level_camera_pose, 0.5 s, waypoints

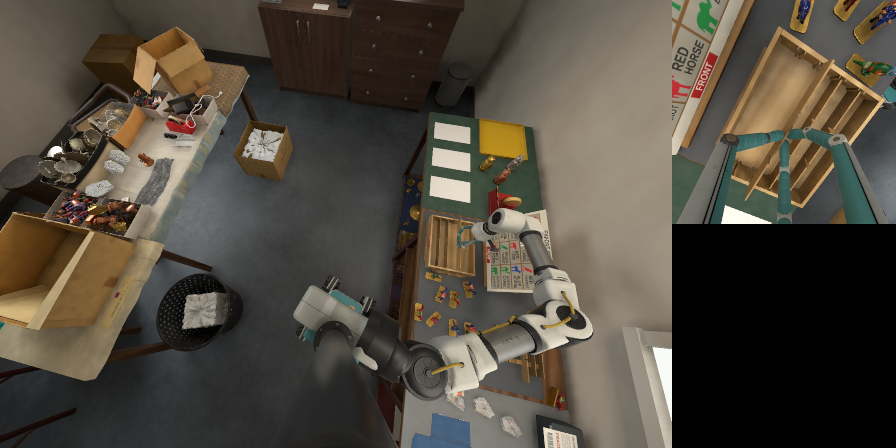R 592 1039 307, -5 100 1, -98 -5 21, 3, tips 0 -6 200, 7 5 200, -8 5 200. Base. Head 30 69. Camera 1130, -1 93 36, 100 1 0
R648760327495600501402495521003t500500500i500500500m500500500 B500500500 E500500

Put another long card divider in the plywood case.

R648769327495600501402495520000t500512495i494491497m505491497
